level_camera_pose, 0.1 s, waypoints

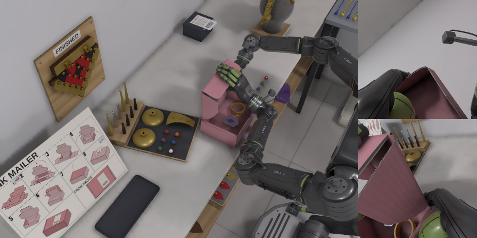R 229 1195 1124, 12 58 -81, -95 30 7, 96, tips 16 -13 122, 21 104 125, 4 106 125, -12 106 122, -28 104 102. L 175 1084 1094, -82 18 54, 15 98 -10, 96, tips 15 12 123, 21 -106 124, 4 -107 125, -13 -107 122, -28 -103 103. Base. Camera 1262, 0 77 63, 100 0 0
R557799531512558419405530507096t500500500i500500500m500500500r500500500l500500500 L544771523418518554515598490096t500500500i500500500m500500500r500500500l500500500 B500500500

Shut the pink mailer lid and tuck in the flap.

R557800531511559420404528507086t494510501i499502499l500499501 L543771524418517555514599491096t500500501i501500500r500501500l500502501
